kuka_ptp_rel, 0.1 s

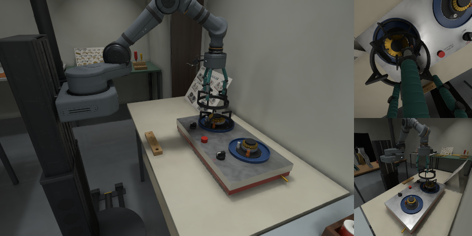R joints -34 47 40 83 -18 67 -40, 605 -7 260, 0 1 -100, 15 -99 0, 96. Torso joints 877. Base. Camera 110 -789 588, 33 83 -45, 93 -37 1

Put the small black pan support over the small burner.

PTP_REL {A1 2.26, A2 -0.06, A3 0.49, A4 -0.83, A5 -0.11, A6 0.01, A7 -1.88}
GRIP(87.0)
